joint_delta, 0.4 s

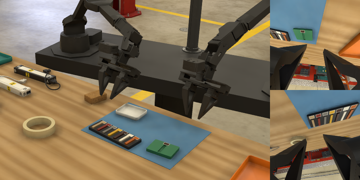R joints 53 49 50 -39 68 77, 522 -51 107, 62 -15 -77, 23 97 0, 40. L joints 30 20 96 -15 35 23, 536 236 117, 51 -12 -85, 28 96 4, 40. Camera 1523 501 657, -82 -37 -43, -43 90 3

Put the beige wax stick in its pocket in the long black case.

done
